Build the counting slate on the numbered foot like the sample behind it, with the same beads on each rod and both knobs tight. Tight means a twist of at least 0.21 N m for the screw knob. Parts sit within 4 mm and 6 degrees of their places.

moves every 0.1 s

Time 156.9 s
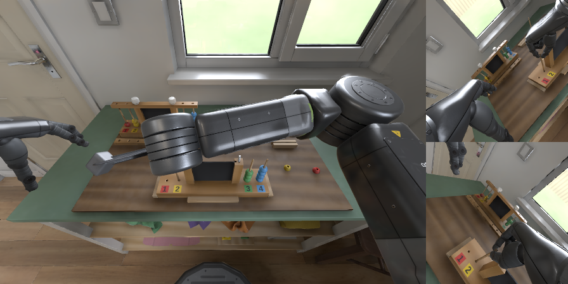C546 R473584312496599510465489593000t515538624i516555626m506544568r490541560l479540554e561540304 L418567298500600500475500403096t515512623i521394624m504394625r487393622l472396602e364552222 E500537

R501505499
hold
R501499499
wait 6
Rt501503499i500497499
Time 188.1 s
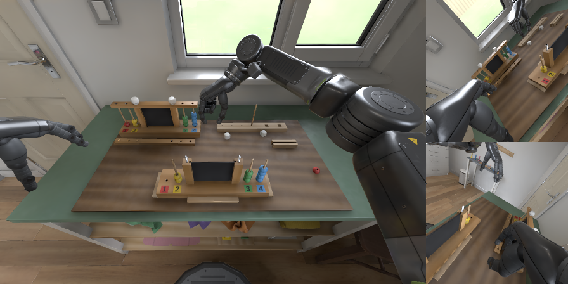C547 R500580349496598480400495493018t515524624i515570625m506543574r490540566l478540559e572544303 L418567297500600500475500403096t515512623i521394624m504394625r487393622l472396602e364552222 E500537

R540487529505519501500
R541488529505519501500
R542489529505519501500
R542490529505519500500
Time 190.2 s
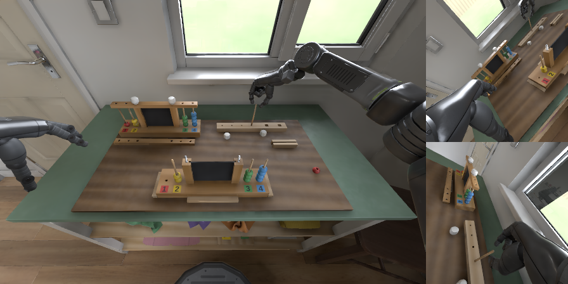C547 R545585384493600506423490563012t516528624i515566626m506543574r490540566l478540559e595544295 L417567297500600500475500403096t515512623i521394624m504394625r487393622l472396602e363552221 E500537

R501509499t500504499i501494498m500500498r500500499l501500499
R501504499t499500500i500499500m500501500r499500500l501500500e501499498
hold
Rt500504499i500497499m500500499r500501499l500500499
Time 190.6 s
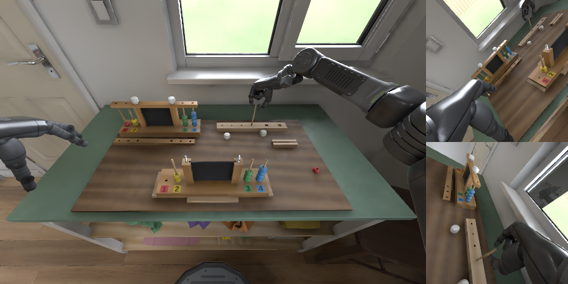C547 R545587384493600506423490563010t515529624i516564625m506544574r490540566l479540559e596545295 L417566297500600500475500403096t515512623i521394624m504394625r487393622l472396602e363552221 E500537

Rt500506499i500494498m500500497r500500497l500500497
Rt500499500i499500500m500499500r500500501l500499501
Rt500501500i500499500m500500501r500500501l500500501
Rt500500502i500501502m500500502r500500502l500500502
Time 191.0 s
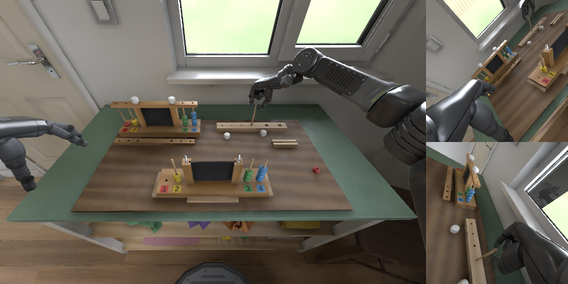C547 R545587384492600506423490563006t515531623i516561624m506543573r490540566l478539559e596545295 L417566297500600500475500403096t515512623i521394624m504394625r487393622l472396602e363552221 E500537

Rt500502501i500499501
Rt500503501i500498501m500500501
Rt500505500i500495500
Rt500505500i500495500
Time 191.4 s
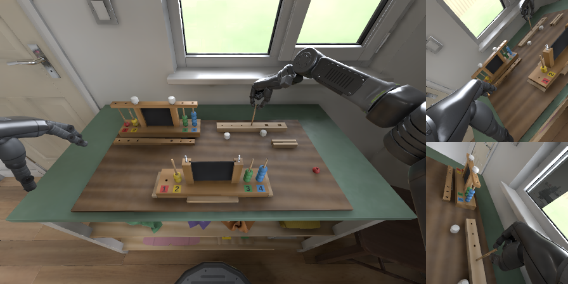C547 R545587384492600506423490563001t515535625i516558626m506543574r490540566l478539559e596545295 L417566297500600500475500403096t515512623i521394624m504394625r487393622l472396602e363552221 E500537

Rt500505500i501494500
Rt500505500i501494500
Rt500501500i500497500
Rt501505498i501494498m500500499r500500499l501500499
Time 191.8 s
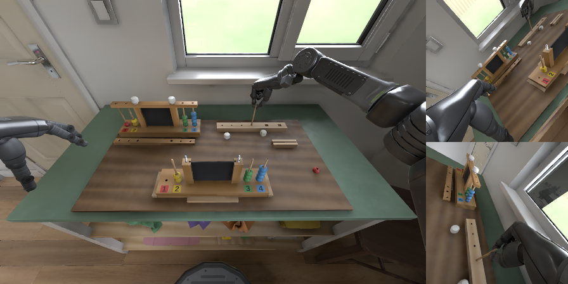C547 R545587384492600506423490563000t515537625i516555626m506543574r490540566l478539559e596545295 L417566297500600500475500403096t515512623i521394624m504394625r487393622l472396602e363552221 E500537

Rt501507497i502492496m500500497r500500497l501500497
R501496499t501509496i501495497
R501490499t501513497i501493498m500500497r500500497
R499480498t501511498i501491498m500500497r500500497l500500498
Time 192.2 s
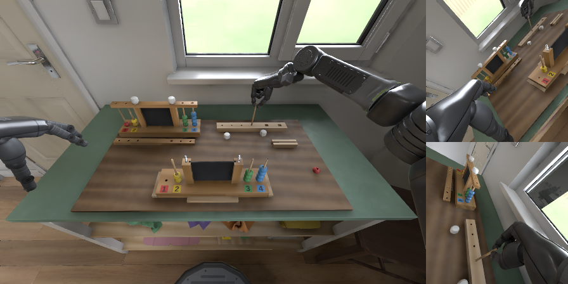C547 R545586383493600506423490563000t515538624i516555626m506543571r490540563l479539557e595544295 L417566297500600500475500403096t515512623i521394624m504394625r487393622l472396602e363552221 E500537

R497472496t501509498m500500497l500500498
R488469489m500500497r500500497l500501498
R477471478
R467476469t502510497m500500497r500501498l500501498e509479490
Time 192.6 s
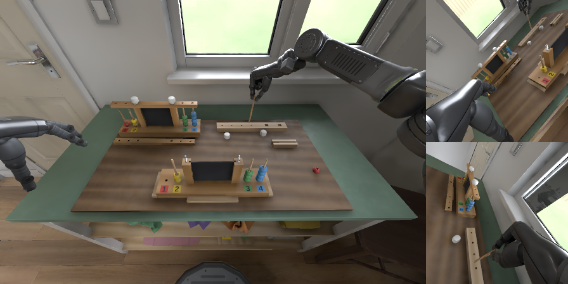C547 R540575380493600506423490563000t514538625i517554626m506544568r490540560l479540554e596539293 L417566297500600500475500403096t515512623i521394624m504394625r487393622l472396602e363552221 E500537

R461480464e508480490
R458485461e505480491
R457488461i501491497m500501498r500501499l500501499e501481493
R457490461500500501500e497481495
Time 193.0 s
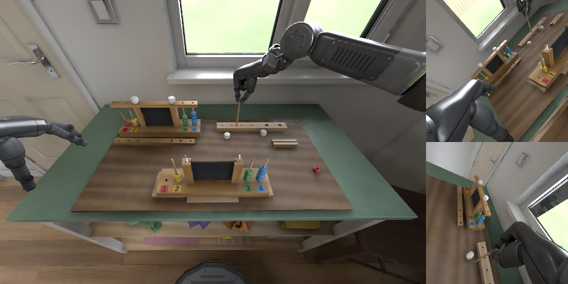C547 R522569363493600507423490563000t515538625i516554626m506544565r490541558l478541553e598530290 L417566297500600500475500403096t515512623i521394624m504394625r487393622l472396602e363552222 E500537

R457491461
R457493461r500501499
R457494461500500500500
R457495461e482478500
